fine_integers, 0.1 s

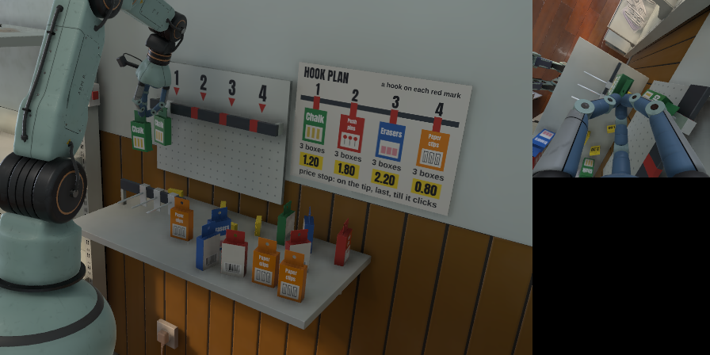R 455 214 293, 0 33 -95, 100 0 0, 0, tips 0 -9 147, 6 4 146, -7 4 146. Base. Camera -575 -799 626, 81 48 -34, 53 -85 6
45478,21401,29348,-20438,-20370,-3405,0,0,-864,14661,562,374,14631,-659,376,14577,0,0,0

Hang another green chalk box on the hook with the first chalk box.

45476,21357,29348,-20406,-20335,-3411,0,0,336,14042,-438,-609,13906,242,-622,13877,-14,14,1
